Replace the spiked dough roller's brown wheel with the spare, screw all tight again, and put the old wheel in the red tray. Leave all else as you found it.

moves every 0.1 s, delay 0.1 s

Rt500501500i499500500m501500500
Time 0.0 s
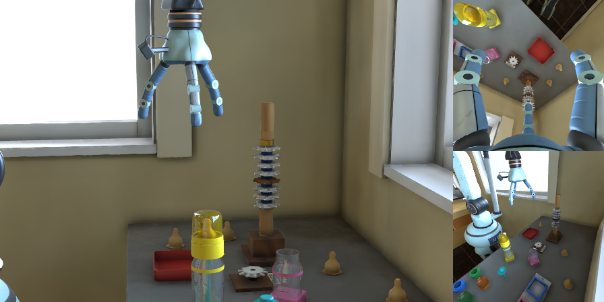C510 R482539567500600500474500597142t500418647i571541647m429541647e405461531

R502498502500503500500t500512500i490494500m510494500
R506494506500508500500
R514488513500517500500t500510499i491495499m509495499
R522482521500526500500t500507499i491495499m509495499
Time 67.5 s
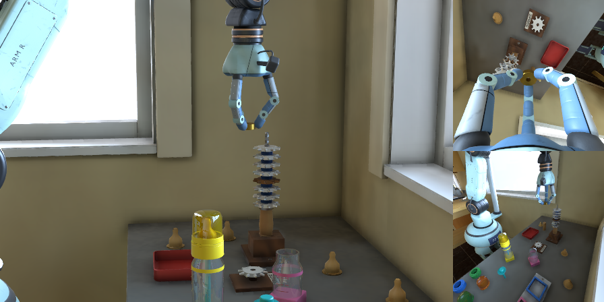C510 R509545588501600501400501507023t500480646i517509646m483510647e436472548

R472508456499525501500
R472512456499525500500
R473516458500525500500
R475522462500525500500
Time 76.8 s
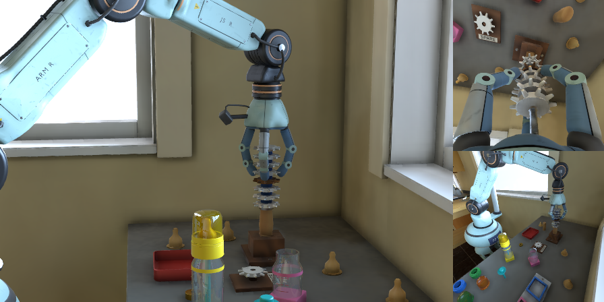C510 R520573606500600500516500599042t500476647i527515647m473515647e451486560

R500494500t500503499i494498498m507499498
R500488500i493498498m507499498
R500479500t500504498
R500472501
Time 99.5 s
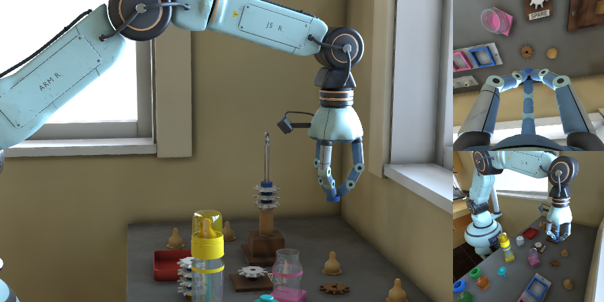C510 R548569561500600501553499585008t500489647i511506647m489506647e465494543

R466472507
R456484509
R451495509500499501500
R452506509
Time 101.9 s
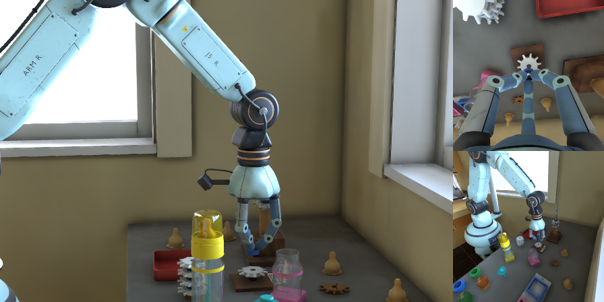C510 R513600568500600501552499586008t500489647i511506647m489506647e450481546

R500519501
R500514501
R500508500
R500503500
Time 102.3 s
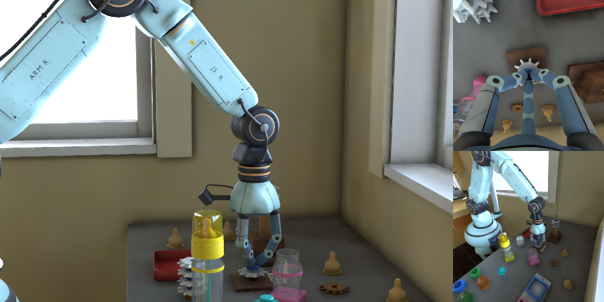C510 R513607569500600500552500586008t500489647i511506647m489506647e454484548

hold
hold
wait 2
R500502500
hold
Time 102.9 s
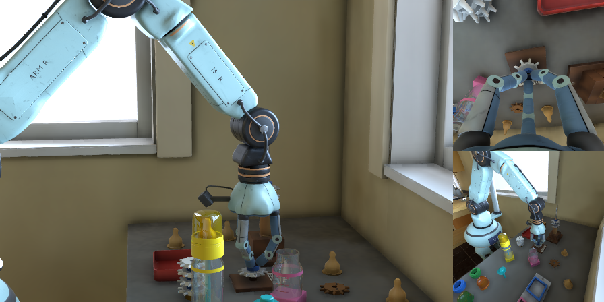C510 R513607569500600500552500586008t500489647i511506647m489506647e454484548

R500503500
hold
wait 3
R500501500t500508496i489494493
R500500500t500503497i494497495m506497495
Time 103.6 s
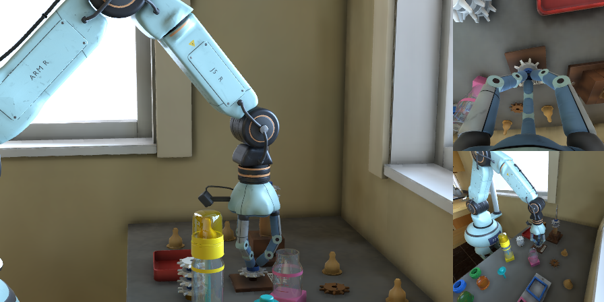C510 R513607569500600500552500586008t500489647i511506647m489506647e455484548

Rt500492499i504503498m495503498
Rt500485500i511507500m488507500
R500499500t500485501i512507501m487508501
Rt500491501
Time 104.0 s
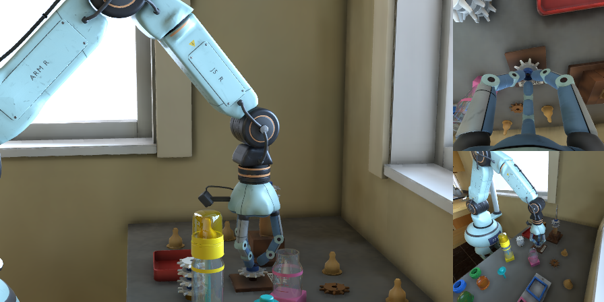C510 R513607569500600500552500586019t500481646i515509645m486508645e454484548

hold
hold
hold
R499505500i501501500
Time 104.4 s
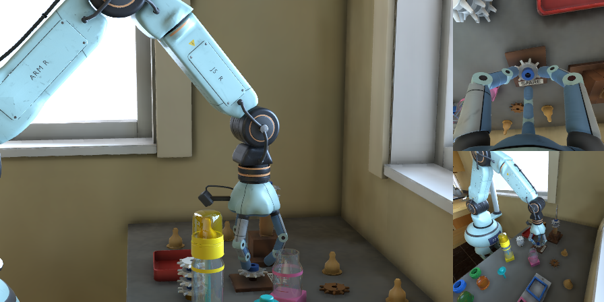C510 R513607569500600500552500586039t500472647i523513646m476514646e454484548

R498508499
R498506499
hold
hold
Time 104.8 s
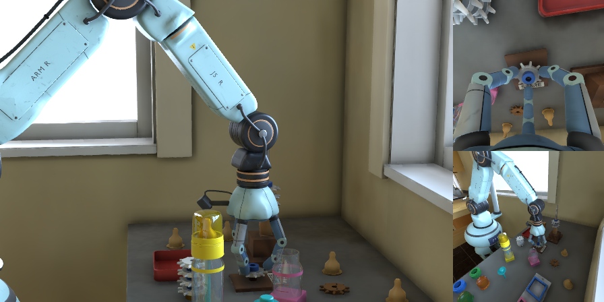C510 R512609569500600500552500586039t500472647i524514646m476514646e455485548

hold
Rt500512500i490494500m510495500
hold
Rt500512500i490494500m510494500
Rt500503500i495497500m500499500
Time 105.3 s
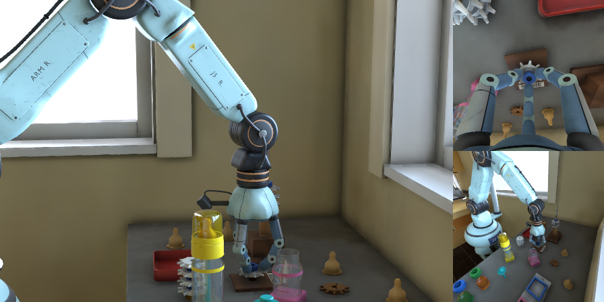C510 R512609569500600500552500586024t500482647i518510647m482511647e455485548

Rt500504497i496497497m504497497
Rt500507496i492495495m509495495
Rt500510495i488493493m513493493
hold
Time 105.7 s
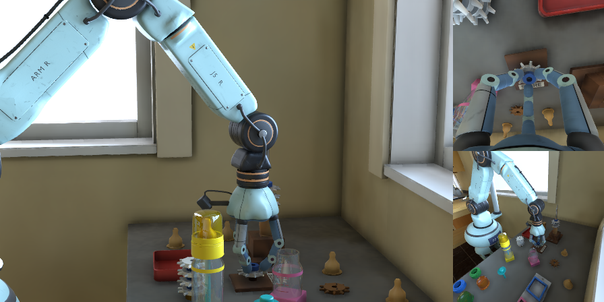C510 R512609569500600500552500586023t500482647i517510647m482510647e455485548

hold
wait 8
R500493500
R501482500
R501468500
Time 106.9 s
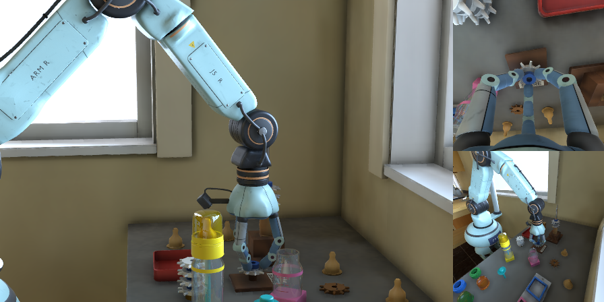C510 R512607569500600500552500586023t500482647i517510647m482510647e455485548

R500456500
R500448501
R500446501
R500447500
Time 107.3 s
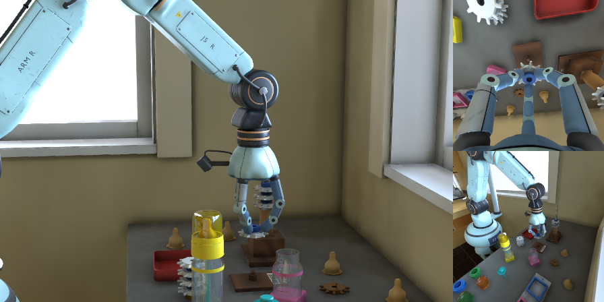C510 R512587569500600500552500586023t500482647i517510647m482510647e446477545

R500448500
R500448501
R501447503
R502450509
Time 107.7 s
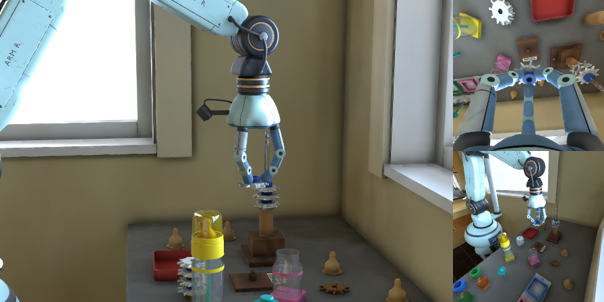C510 R512564569500600500552500585023t500482647i517510647m482510647e437471542

R504453517
R507464529
R510475540
R511488547
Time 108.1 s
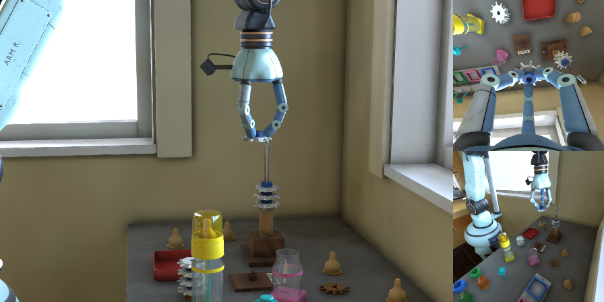C510 R514546578500600500552500585023t500482647i517510647m482510647e435471544

R511496551
R511500550
R510502545
R507504532
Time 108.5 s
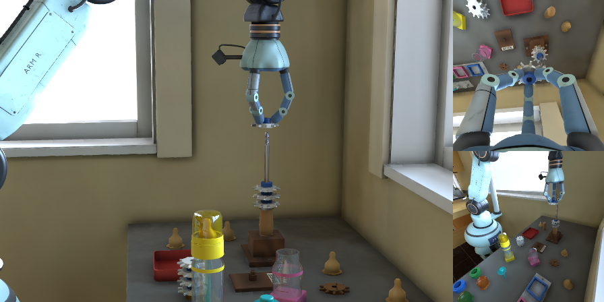C510 R519543600500600499552501585023t500482647i517510647m482510647e444479554

R504506519
R501504507
hold
R500500500
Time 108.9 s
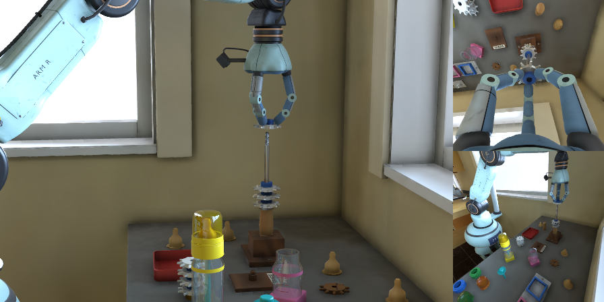C510 R521545607500600499552500585023t500482647i517510647m482510647e449484559

hold
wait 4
R500504499
R499507499
R499508499501500500500
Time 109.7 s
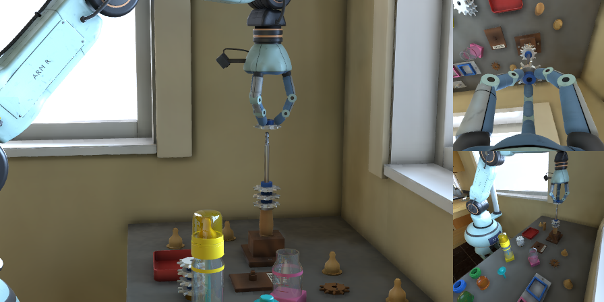C510 R521546607500600500552500585023t500482647i517510647m482510647e449483559

R500508500
R500508500
R500509500
R500510500
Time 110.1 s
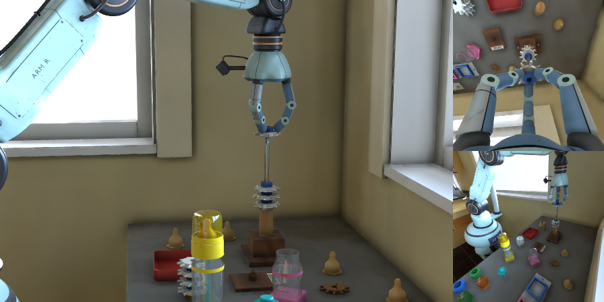C510 R520549607500600501552499585023t500482647i517510647m482510647e448483559

R500513499
R500516499
R500516500
R500521500
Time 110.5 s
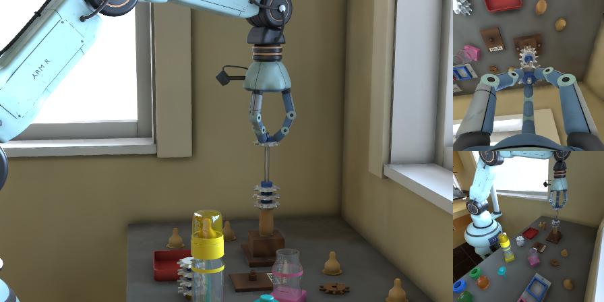C510 R520554607501600501552499585023t500482647i517510647m482510647e448483559

R501528501
R502522501
R499515499
R499516499
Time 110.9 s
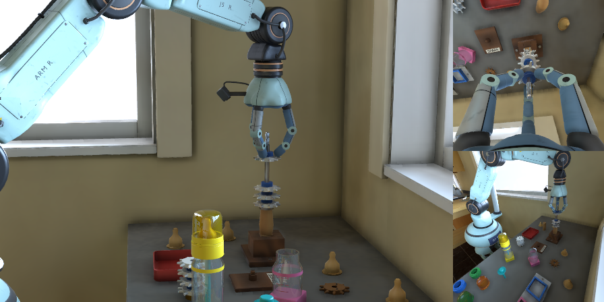C510 R521563607500600501552500585024t500482647i517510647m481510647e450485559

R500517500
R500517500
R500514500
R500511500
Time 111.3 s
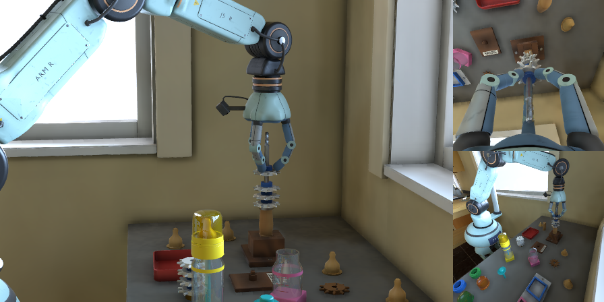C510 R520570607500600501552499585024t500482647i517510647m481510647e451486560

R500508500
hold
R500501500
hold
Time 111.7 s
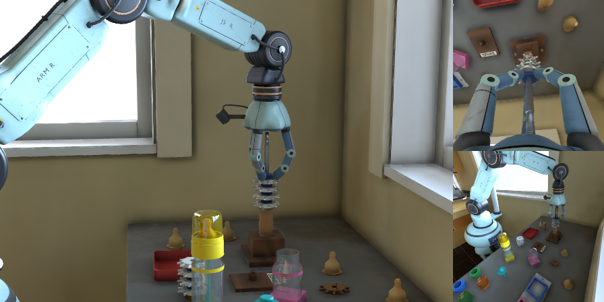C510 R520573607500600501552499585024t500482647i517510647m481510647e452486560

hold
Rt500508496i490494495m512494495
Rt500501498i497498497m505498497
Rt500493499i504502499m497502499
Rt500490500i507504500m494503500
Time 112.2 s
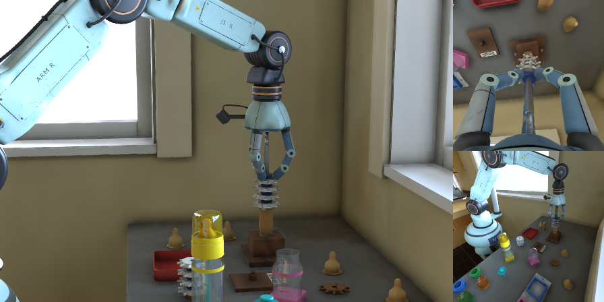C510 R520573607500600501552499585024t500481646i518510646m482510646e452486560

Rt500491501i507505501m493504501
Ri504503501m496502501
hold
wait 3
R500491500t500488500i510506500m490506500
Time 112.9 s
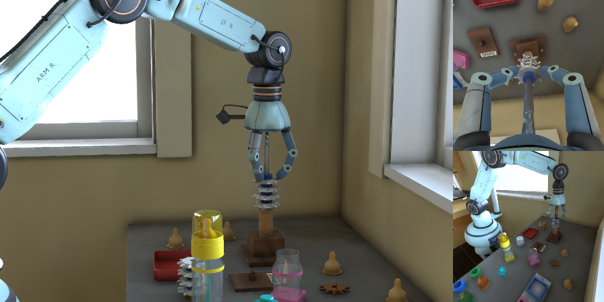C510 R520574607500600501552499585040t500472647i524514647m476514647e452486560

R500481500t500484500i514508500m486508500
R500469500
R500460500
R500456500
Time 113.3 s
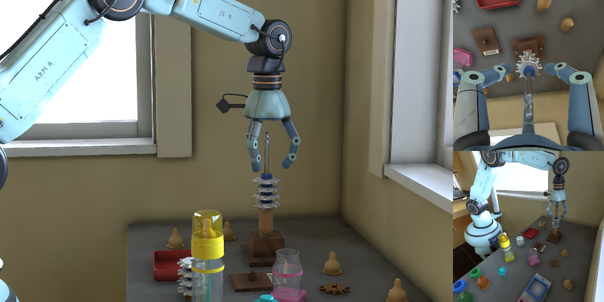C510 R520566607500600501552499585067t500458647i536521647m464520647e450485560

R500456500
R497464496
R493475489500499501500
R485488476499497501500
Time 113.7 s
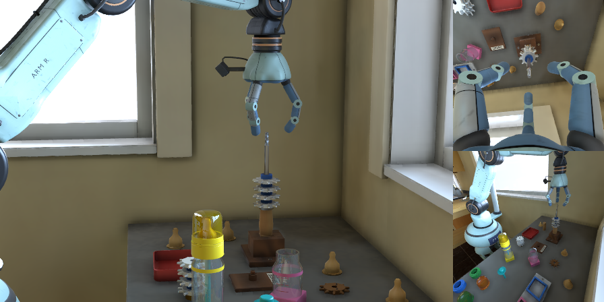C510 R520548606500600501552499585072t500456647i538522647m462522647e448482558

R478496464499496500500
R473500457500496500500
R470501454500495500500
R470504454500495500500
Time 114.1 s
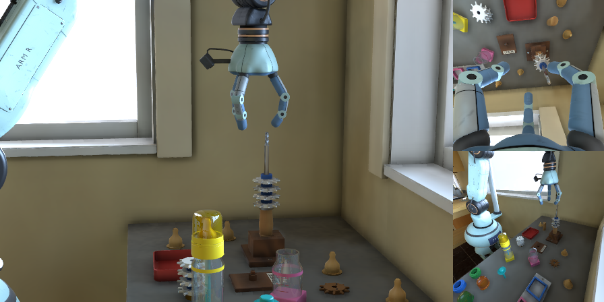C510 R511545592500600501548500588072t500456647i538522647m462522647e437473549

R471508455500495500500
R471512455499495501500
R472517456499496501500
R474523459499496500500
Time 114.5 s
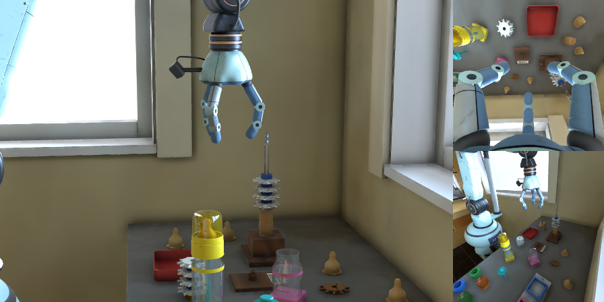C510 R498549572500600501540499591072t500456647i538522647m462522647e421465538

R476530462499495500500
R480539470499495501500
R486546477499495500500
R491551485499495500500
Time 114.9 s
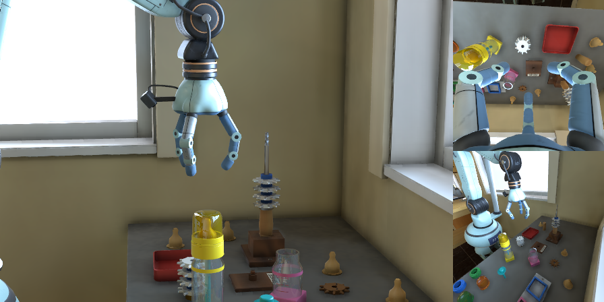C510 R488562556500600501534499594072t500456647i538522647m462522647e413462534

R494553491500495500500
R497554496500495500500
R500549499500495500500
R500539500
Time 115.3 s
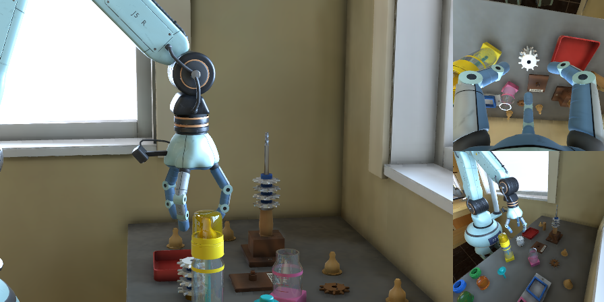C510 R485585551500600501526499596072t500456647i538522647m462522647e422465536

R500524500500498499500
R499512500
hold
hold
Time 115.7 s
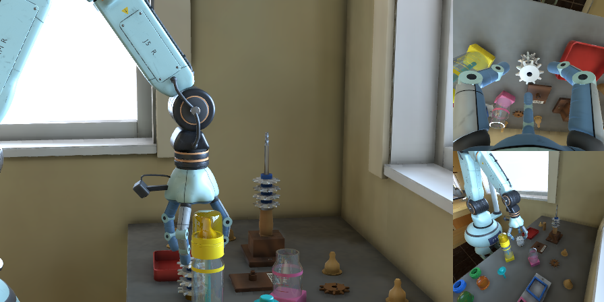C510 R485597551500600501522499597072t500456647i538522647m462522647e431468538

hold
hold
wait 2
R500505499
R500511498
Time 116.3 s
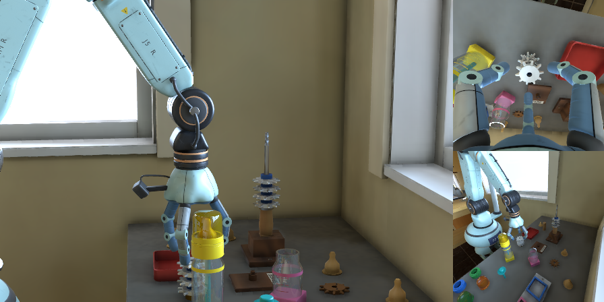C510 R485597551500600501523499597072t500456647i538522647m462522647e431468538

R500520498499501501500
R500528498
R500531499
R500529499
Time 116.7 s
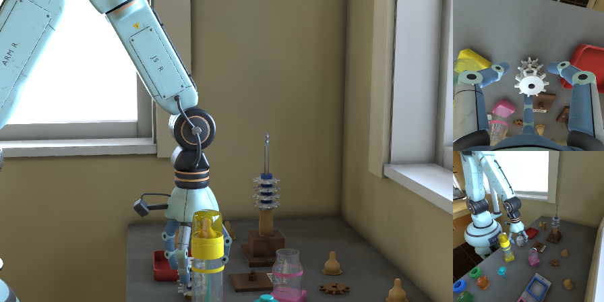C510 R485607550499600500523500597072t500456647i538522647m462522647e438471540

R499521499
R499512500
R500505500
R500502500
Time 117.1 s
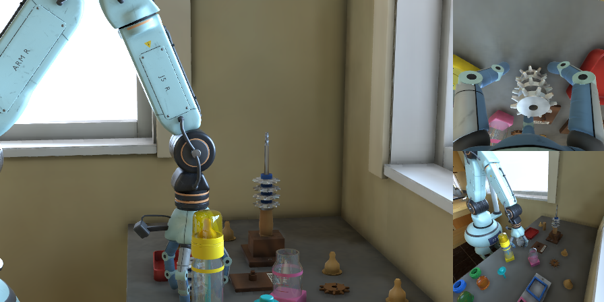C510 R485615550499600500523500597072t500456647i538522647m462522647e445476541

hold
hold
Rt500507500i496497500m505498500
Rt500504501m504498500
Rt500504501m504498500
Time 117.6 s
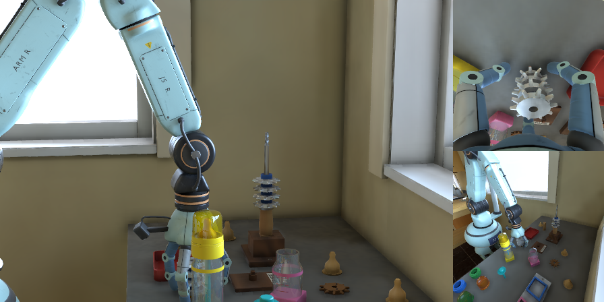C510 R485615550499600500523500597067t500459647i536521647m464521647e446476541

Rt500505501i496498500m504498500
Rt500506500i496498500m504498500
Rt500506500i496498500m504498500
Rt500506499i496498500m504498500
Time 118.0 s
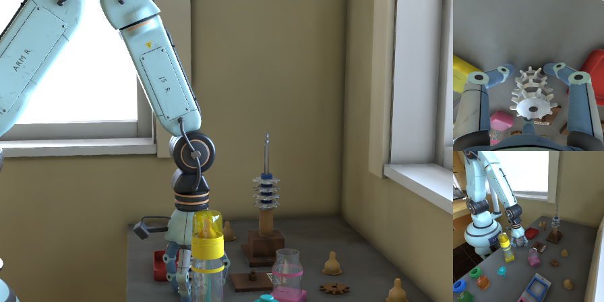C510 R485615550499600500523500597056t500465648i532518647m468519647e446476541

Rt500506499i496498500m504498500
Rt500506500i496498500m504498500
Rt500505500i496498500m504498500
Rt500505500i496498500m504497500
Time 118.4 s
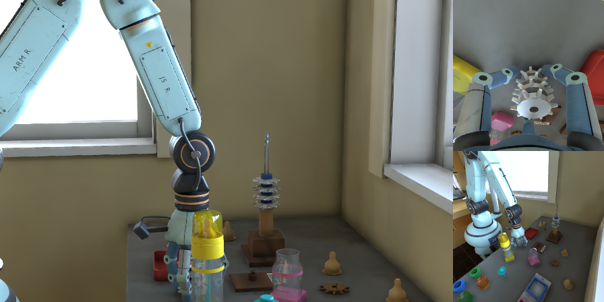C510 R485615550499600500523500597046t500473647i528516647m472516647e446476541

Ri496497499
Ri495497499m505497499
Ri494497498m506497498
Rt500502499i493498498m507498498
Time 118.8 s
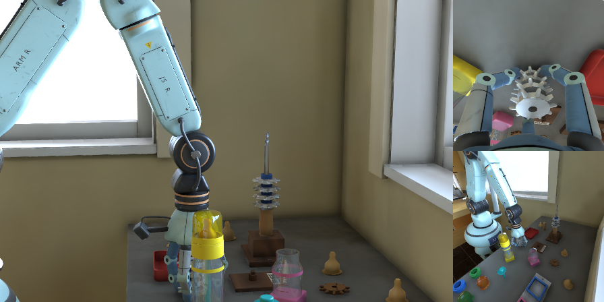C510 R485615550499600500523500597040t500476647i527514647m473514647e446476541

Rt500503498i493499498m507499498
Rt500504497i493500498m507500498
hold
hold
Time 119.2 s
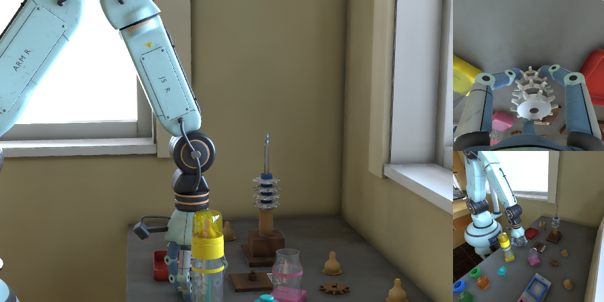C510 R485615550499600500523500597038t500478645i525515647m474515647e446476541

hold
R500494500
R500486500
R500473500
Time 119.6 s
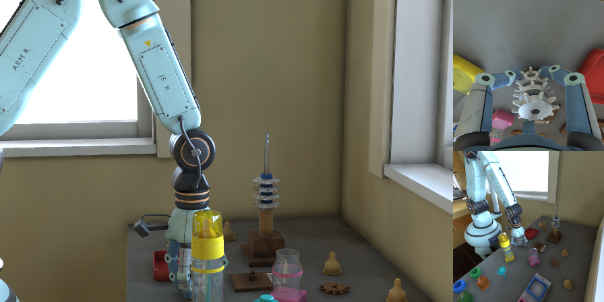C510 R485613550499600500523500597038t500479645i525515647m475515647e445476541

R500461500
R500453500
R500449500
R501448501
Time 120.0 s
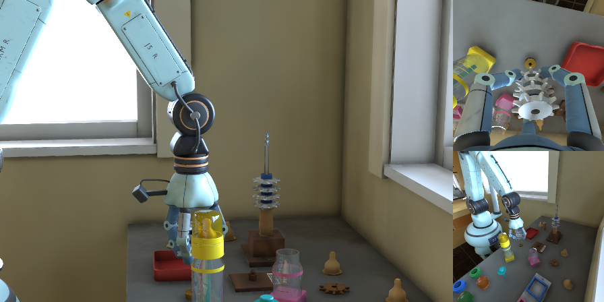C510 R485596550500600500523500597038t500479645i525515647m475515647e432469538

R501448501
R502450503
R504449506
R508452513
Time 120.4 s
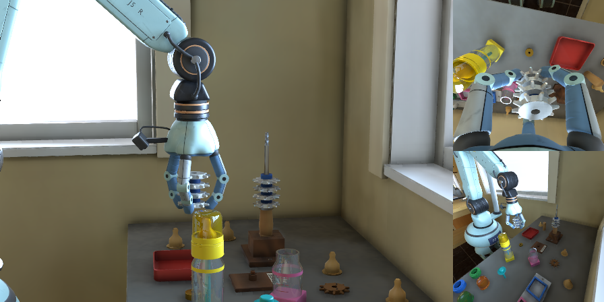C510 R485573551500600500524500597038t500479645i525515647m475515647e417463535

R512456519
R517461526
R521467532
R524476537
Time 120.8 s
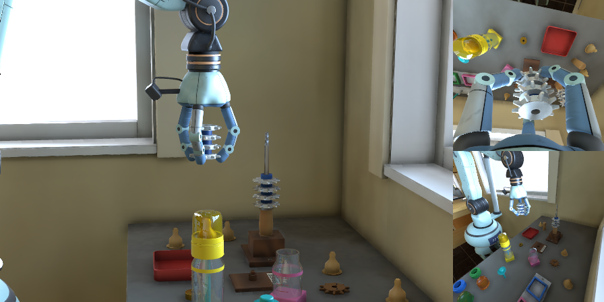C510 R491555560500600499524501597038t500479645i525515647m475515647e414462535

R526481540
R527486541501499500500
R527490542
R528493543
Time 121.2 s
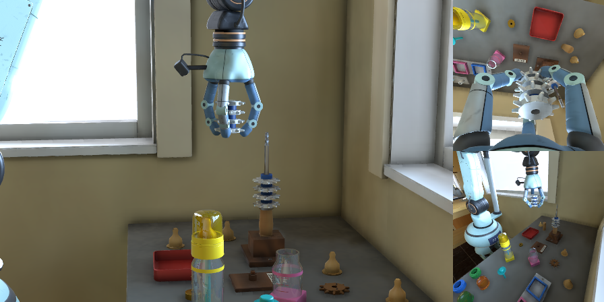C510 R502546578499600499523501597038t500479645i525515647m475515647e425466540

R528496543
R527499542
R526500540
R522503533
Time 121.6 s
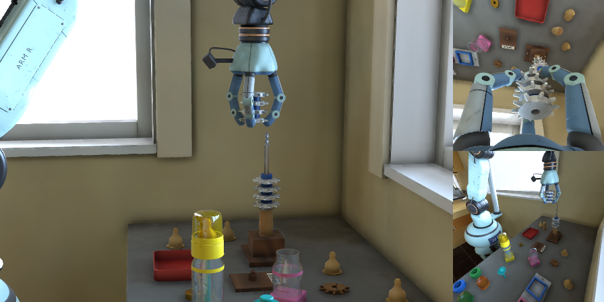C510 R514545596499600499523501597038t500479645i525515647m475515647e439475550

R516506524
R509508513
R504510505
R501507501
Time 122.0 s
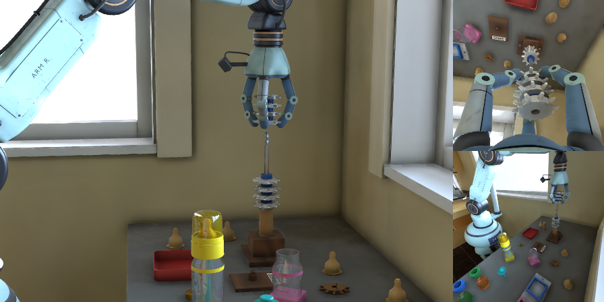C510 R520547605499600500523500597038t500479645i525515647m475515647e448483558

hold
hold
hold
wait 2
R500503500502500498500
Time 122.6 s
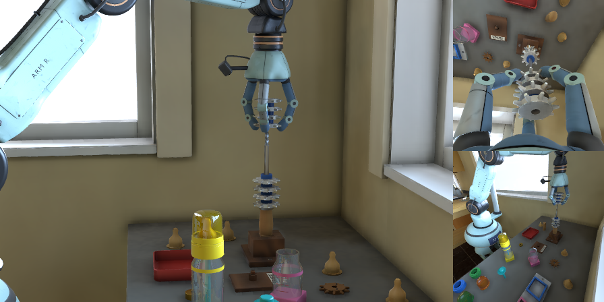C510 R520549605499600500523500597038t500479645i525515647m475515647e448483558

R499506500503500497500
R499507499503500498500
R500507499
R500508500
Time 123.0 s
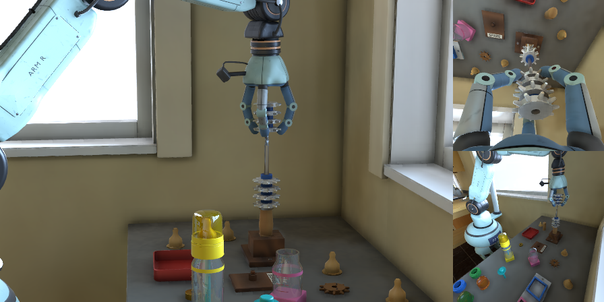C510 R520551605502600504523496597038t500479645i525515647m475515647e446481557

R500508501
R500507500
R500506500
R500504500
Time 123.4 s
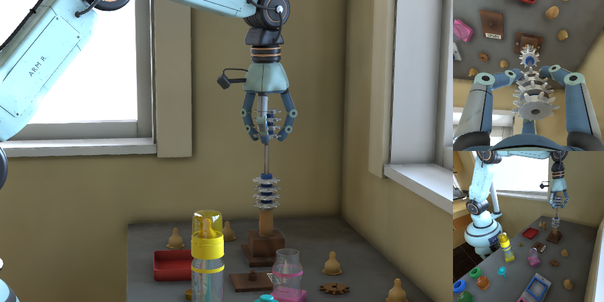C510 R520554605502600504523496597038t500479645i525515647m475515647e447481557

hold
hold
hold
R500502499
R500504499
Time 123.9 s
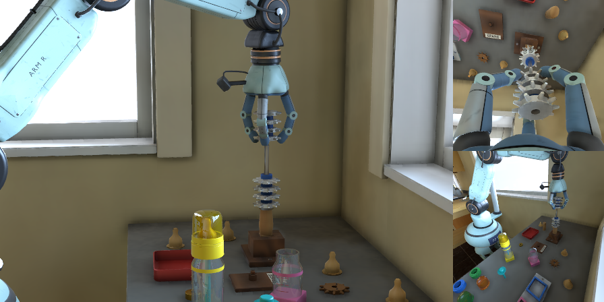C510 R520555605502600504523496597038t500479645i525515647m475515647e447481557

R500506500
R499507500
R499507500
R500507500
